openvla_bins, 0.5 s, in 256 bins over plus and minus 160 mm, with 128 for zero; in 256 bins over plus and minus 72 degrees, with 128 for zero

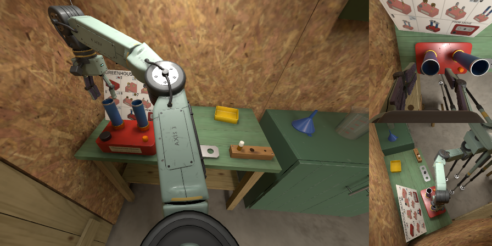R -336 -119 554, 0 74 68, 100 5 -6, 66. Base. Head 5 43. Camera 1353, 0 -74 -68

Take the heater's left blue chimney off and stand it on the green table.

128 132 131 128 128 128 141 128 128 128 128 128
